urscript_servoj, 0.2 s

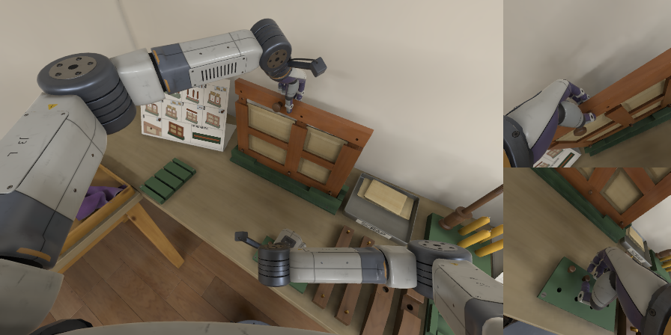R joints 39 25 -94 116 6 -107 118, 359 -71 22, -2 0 -100, 87 -50 -1, 11, tips 17 29 106, 18 66 108, 6 43 74, -10 40 66, -22 39 60. L joints 94 11 -90 71 74 -58 35, 669 -72 335, 1 -5 -100, -86 51 -4, 18, tips 16 -35 126, 22 -68 128, 3 -68 129, -10 -40 66, -22 -39 59. Torso joints 829. Base. Head 4 50. Camera 127 5 696, 64 5 -77, 7 -100 0
servoj([0.6877, 0.4404, -1.6420, 2.0196, 0.1130, -1.8733, 2.0676]) # right
rq_move(226) # right
set_thumb([0.017, 0.029, 0.106]) # right
set_index([0.018, 0.066, 0.108]) # right
set_middle([0.006, 0.043, 0.074]) # right
set_ring([-0.010, 0.040, 0.066]) # right
set_little([-0.022, 0.039, 0.060]) # right
servoj([1.6419, 0.1931, -1.5736, 1.2402, 1.2884, -1.0041, 0.6174]) # left
rq_move(207) # left
set_thumb([0.016, -0.035, 0.126]) # left
set_index([0.022, -0.068, 0.128]) # left
set_middle([0.003, -0.068, 0.129]) # left
set_ring([-0.010, -0.040, 0.066]) # left
set_little([-0.022, -0.039, 0.059]) # left
set_torso([0.829])
set_base([0.000, 0.000, 0.0000])
set_head([0.0710, 0.8744])

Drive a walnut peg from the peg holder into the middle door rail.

set_thumb([0.017, 0.028, 0.106]) # right
set_little([-0.021, 0.039, 0.060]) # right
servoj([1.6317, 0.1934, -1.5765, 1.2397, 1.2808, -0.9961, 0.6198]) # left
rq_move(245) # left
set_thumb([0.016, -0.060, 0.117]) # left
set_index([0.021, -0.056, 0.126]) # left
set_middle([0.004, -0.055, 0.125]) # left
set_ring([-0.010, -0.040, 0.065]) # left
set_little([-0.021, -0.039, 0.059]) # left
set_base([0.000, 0.000, -0.0003])
